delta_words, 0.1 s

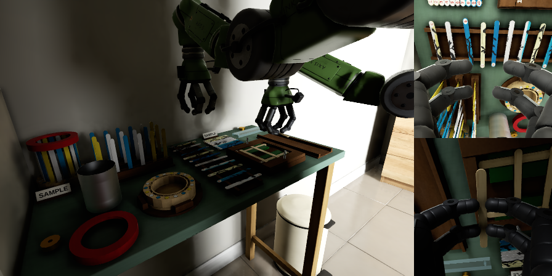R 208 214 642, 0 100 1, -90 0 -44, 6, tips 18 -11 130, 18 11 131, -18 11 130, -18 -11 130. L -36 133 610, 0 100 0, 55 0 -83, 34, tips 18 30 132, 18 -20 131, -18 -20 131, -18 20 131. Base. Camera 280, -1 33 95, 100 4 0

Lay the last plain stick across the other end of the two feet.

R left 1 down 9 near 14 tipnear 1 ccw 6 close 6t500502499i500496498m500496498r500505498 L right 0 tipaway 0 close 9t500494498i500504500m500504500r500495499 B500500500
